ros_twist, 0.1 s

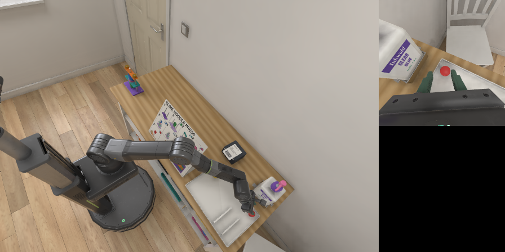R 567 -701 860, 30 -51 -80, -87 -50 0, 44. Base. Camera 73 -548 1928, 42 38 -83, 78 -61 11

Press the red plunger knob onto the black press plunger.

twist: {linear: {x: 0.008, y: -0.049, z: -0.093}, angular: {x: 0.00, y: 0.00, z: 0.00}}
gripper: {position: 0.044}
cmd_vel: {linear: {x: 0.000, y: 0.000}, angular: {z: 0.00}}
